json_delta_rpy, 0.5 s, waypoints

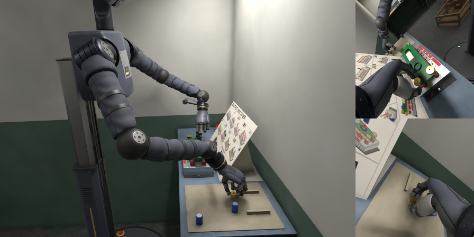R 554 -233 881, 0 0 -100, 99 -13 0, 18, tips 15 30 124, 23 64 125, 6 63 125, -10 40 63, -21 40 56. L 447 186 959, 0 0 -100, 12 99 0, 30, tips 15 -24 125, 24 -69 125, 7 -69 125, -10 -40 66, -22 -39 60. Base. Camera 369 -1039 1475, -3 95 -32, 100 2 -4

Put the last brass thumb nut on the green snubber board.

{"right": {"position": {"x": -38.8, "y": 48.2, "z": 53.2}, "rotation": {"roll": -0.1, "pitch": -0.2, "yaw": 17.1}, "grip": 0.03, "thumb": {"thumb_x": 1.1, "thumb_y": 14.5, "thumb_z": -4.0}, "index": {"index_x": -1.0, "index_y": -7.8, "index_z": -2.0}, "middle": {"middle_x": -0.9, "middle_y": -7.8, "middle_z": -2.9}, "ring": {"ring_x": 0.1, "ring_y": 0.5, "ring_z": -5.3}, "little": {"little_x": 0.1, "little_y": 0.6, "little_z": -3.3}}, "left": {"position": {"x": -0.1, "y": 0.1, "z": 0.1}, "thumb": {"thumb_x": -0.4, "thumb_y": 0.6, "thumb_z": 0.0}, "index": {"index_x": 0.0, "index_y": 0.1, "index_z": 0.0}, "middle": {"middle_x": 0.0, "middle_y": -0.1, "middle_z": 0.0}, "ring": {"ring_x": 0.0, "ring_y": 0.1, "ring_z": -0.3}, "little": {"little_x": 0.2, "little_y": 0.0, "little_z": 0.0}}}
